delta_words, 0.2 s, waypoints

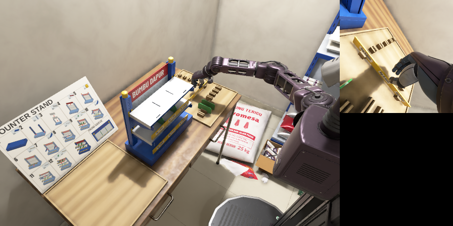R 158 798 984, 9 99 12, -90 3 44, 13, tips 13 26 104, 18 52 105, 4 53 105, -10 53 102, -23 55 92. Base. Camera 873, 0 72 70, 100 0 0

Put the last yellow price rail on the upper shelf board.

R down 2 tipaway 0 open 1t500500500i500500500m500500500r500500500l500501500 B500501500
